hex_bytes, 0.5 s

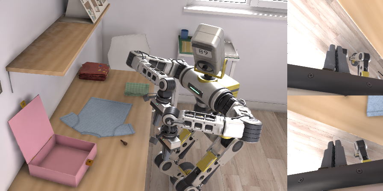R 111 861 1146, -17 98 -10, -47 1 88, 3. L 145 862 915, 0 100 0, -48 0 88, 4. Base. Camera 1002, 3 53 85, 100 -6 0

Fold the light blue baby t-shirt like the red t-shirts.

800800800800800800F04800800800800800800F0180080046C
